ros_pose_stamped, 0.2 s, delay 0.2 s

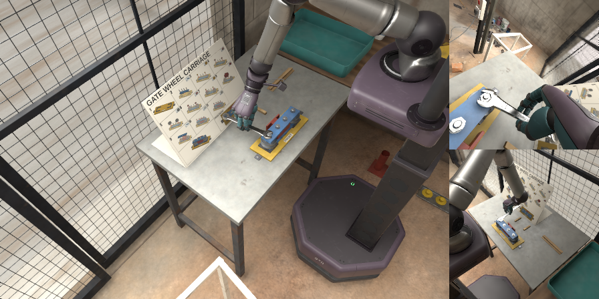R 443 244 882, -2 1 -100, -10 99 1, 13, tips 15 32 124, 24 60 126, 6 61 125, -10 44 56, -22 42 51. Base. Camera -75 898 1883, 42 -42 -81, -76 -65 -6
pose: {position: {x: 0.4431, y: 0.2443, z: 0.8820}, orientation: {x: 0.052, y: -0.999, z: -0.006, w: 0.009}}
gripper: {position: 0.0128}
thumb: {thumb_x: 0.0149, thumb_y: 0.0323, thumb_z: 0.1243}
index: {index_x: 0.0236, index_y: 0.0596, index_z: 0.1259}
middle: {middle_x: 0.0060, middle_y: 0.0606, middle_z: 0.1250}
ring: {ring_x: -0.0101, ring_y: 0.0436, ring_z: 0.0561}
little: {little_x: -0.0221, little_y: 0.0422, little_z: 0.0509}
base: {forward: 0.0000, left: 0.0000, turn_left: 0.000}

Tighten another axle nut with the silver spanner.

pose: {position: {x: 0.4430, y: 0.2165, z: 0.8822}, orientation: {x: -0.108, y: -0.994, z: -0.007, w: 0.008}}
gripper: {position: 0.0006}
thumb: {thumb_x: 0.0188, thumb_y: 0.0496, thumb_z: 0.1184}
index: {index_x: 0.0217, index_y: 0.0481, index_z: 0.1218}
middle: {middle_x: 0.0054, middle_y: 0.0546, middle_z: 0.1227}
ring: {ring_x: -0.0102, ring_y: 0.0437, ring_z: 0.0560}
little: {little_x: -0.0218, little_y: 0.0423, little_z: 0.0509}
base: {forward: 0.0000, left: -0.0001, turn_left: 0.000}
